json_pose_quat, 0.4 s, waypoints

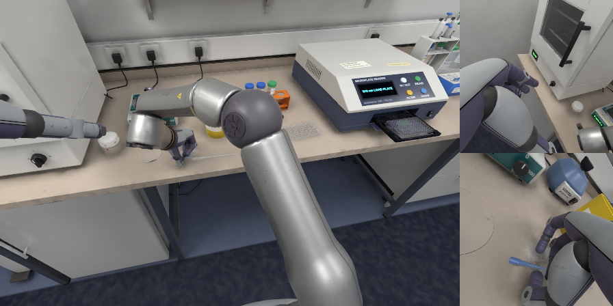R 576 -81 -2, -7 -16 -98, 83 -55 4, 9, tips 17 29 113, 25 73 114, 6 36 98, -11 31 88. L 286 100 389, 67 -28 -68, -31 -95 9, 106, tips 17 12 136, 28 -115 137, 5 -116 138, -18 -116 134. Camera 45 -30 546, 65 -26 -72, -37 -93 0
{"right": {"position": [0.576, -0.081, -0.002], "rotation": [0.058, 0.879, 0.469, -0.068], "gripper": 0.009, "thumb": [0.017, 0.029, 0.113], "index": [0.025, 0.073, 0.114], "middle": [0.006, 0.036, 0.098], "ring": [-0.011, 0.031, 0.088]}, "left": {"position": [0.286, 0.100, 0.389], "rotation": [0.102, 0.908, -0.129, 0.385], "gripper": 0.106, "thumb": [0.017, 0.012, 0.136], "index": [0.028, -0.115, 0.137], "middle": [0.005, -0.116, 0.138], "ring": [-0.018, -0.116, 0.134]}}

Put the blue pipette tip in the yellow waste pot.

{"right": {"position": [0.575, -0.080, -0.012], "rotation": [0.055, 0.879, 0.470, -0.065], "thumb": [0.018, 0.030, 0.113], "middle": [0.005, 0.036, 0.098]}}
